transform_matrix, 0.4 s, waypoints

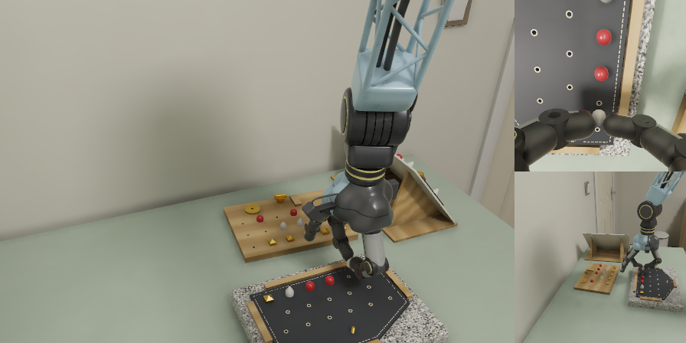R 642 -224 72, 4 -1 -100, 98 -22 4, 6, tips 0 -17 158, 30 95 177, 0 13 160, -30 95 176. Camera 204 274 640, 71 -49 -52, -57 -82 0
matrix: 0.218 0.975 0.037 0.642 0.976 -0.218 -0.012 -0.224 -0.003 0.039 -0.999 0.072; gripper: 0.006; thumb: 0.000 -0.017 0.158; index: 0.030 0.095 0.177; middle: 0.000 0.013 0.160; ring: -0.030 0.095 0.176

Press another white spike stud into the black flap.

matrix: 0.227 0.973 0.037 0.643 0.974 -0.227 -0.012 -0.223 -0.003 0.039 -0.999 0.056; gripper: 0.000; thumb: 0.000 -0.004 0.151; index: 0.030 0.095 0.176; middle: 0.000 -0.005 0.150
